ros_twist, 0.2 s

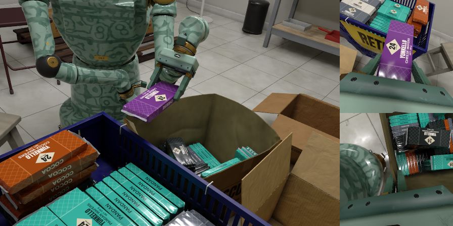R 245 169 352, -9 39 -92, 86 50 13, 7. L 665 244 719, 59 -39 -71, -56 -83 -1, 80. Camera 1453 176 1160, -83 10 -54, 5 99 10

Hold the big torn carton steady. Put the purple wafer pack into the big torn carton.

right_twist: {linear: {x: 0.000, y: 0.000, z: 0.000}, angular: {x: 0.00, y: 0.00, z: 0.00}}
right_gripper: {position: 0.000}
left_twist: {linear: {x: -0.168, y: 0.151, z: -0.075}, angular: {x: 0.00, y: 0.03, z: 0.07}}
left_gripper: {position: 0.070}
